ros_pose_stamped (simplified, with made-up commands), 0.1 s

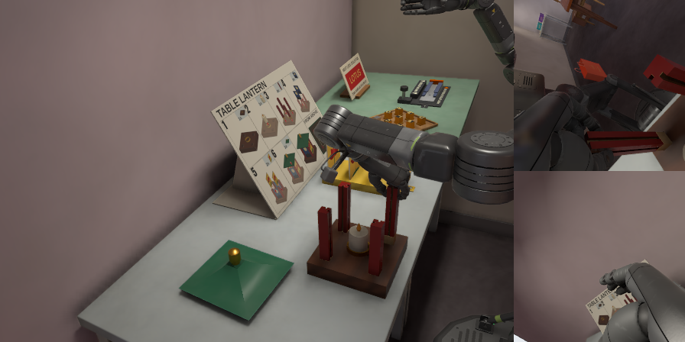R 442 -251 492, 16 99 3, 99 -17 3, 96, tips 15 -12 123, 21 106 124, 4 106 125, -13 107 122, -28 104 102. L 372 324 173, -3 -45 -89, 100 -6 0, 6, tips 16 -33 123, 16 -64 125, 6 -45 62, -10 -43 56, -22 -41 51. Base. Camera 199 1169 725, 46 -74 -49, -87 -48 -9
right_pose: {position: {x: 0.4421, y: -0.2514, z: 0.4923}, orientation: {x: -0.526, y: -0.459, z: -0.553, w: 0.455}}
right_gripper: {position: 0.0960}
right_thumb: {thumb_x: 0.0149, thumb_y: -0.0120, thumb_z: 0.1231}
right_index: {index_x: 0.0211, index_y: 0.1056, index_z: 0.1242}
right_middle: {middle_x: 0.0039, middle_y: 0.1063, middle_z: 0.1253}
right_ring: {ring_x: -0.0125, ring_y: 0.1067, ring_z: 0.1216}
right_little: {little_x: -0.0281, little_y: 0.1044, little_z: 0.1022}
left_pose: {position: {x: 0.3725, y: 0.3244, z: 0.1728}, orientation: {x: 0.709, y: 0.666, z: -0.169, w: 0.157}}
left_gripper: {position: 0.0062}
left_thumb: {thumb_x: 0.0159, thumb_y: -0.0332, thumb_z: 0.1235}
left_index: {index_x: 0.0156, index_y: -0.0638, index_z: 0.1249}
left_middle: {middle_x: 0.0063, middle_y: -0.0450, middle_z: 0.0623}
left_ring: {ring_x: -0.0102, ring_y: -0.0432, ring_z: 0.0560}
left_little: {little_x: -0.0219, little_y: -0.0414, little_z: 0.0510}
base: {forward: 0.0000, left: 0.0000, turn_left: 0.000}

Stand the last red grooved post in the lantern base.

right_pose: {position: {x: 0.4420, y: -0.2516, z: 0.4923}, orientation: {x: -0.526, y: -0.459, z: -0.553, w: 0.455}}
left_pose: {position: {x: 0.3720, y: 0.3245, z: 0.1577}, orientation: {x: 0.704, y: 0.673, z: -0.163, w: 0.156}}
left_gripper: {position: 0.0000}
left_thumb: {thumb_x: 0.0216, thumb_y: -0.0727, thumb_z: 0.1019}
left_index: {index_x: 0.0236, index_y: -0.0228, index_z: 0.1009}
left_middle: {middle_x: 0.0063, middle_y: -0.0450, middle_z: 0.0622}
left_ring: {ring_x: -0.0106, ring_y: -0.0427, ring_z: 0.0556}
left_little: {little_x: -0.0212, little_y: -0.0406, little_z: 0.0516}
base: {forward: 0.0000, left: 0.0001, turn_left: 0.000}
